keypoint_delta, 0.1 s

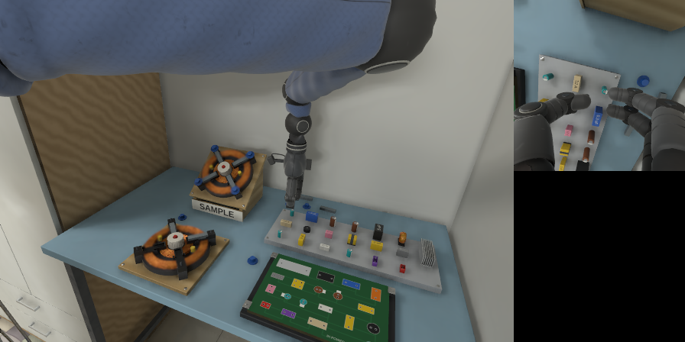R 122 505 818, 0 100 -1, 22 1 97, 25, tips 0 -25 159, 15 23 160, -15 23 161. Base. Camera 583, 1 44 90, 100 -1 0

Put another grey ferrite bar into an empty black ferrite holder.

R548505526496501498508500504t500500500i500501500m500500500 B500500500
